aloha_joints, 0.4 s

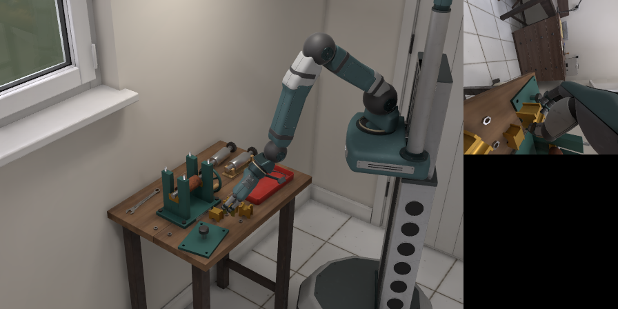R joints -37 44 120 -33 -50, 512 320 92, 56 -15 -81, 26 97 0, 22, tips 15 27 124, 25 64 126, 6 65 124. Torso joints 658. Base. Camera 168 1896 1266, 18 -84 -52, -98 -21 0
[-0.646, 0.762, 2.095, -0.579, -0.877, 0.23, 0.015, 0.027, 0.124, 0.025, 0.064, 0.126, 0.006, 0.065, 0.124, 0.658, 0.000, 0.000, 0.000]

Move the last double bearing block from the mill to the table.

[-0.647, 0.904, 2.040, -0.667, -0.876, 0.08, 0.018, 0.053, 0.115, 0.022, 0.050, 0.121, 0.006, 0.055, 0.120, 0.658, 0.000, 0.000, 0.000]
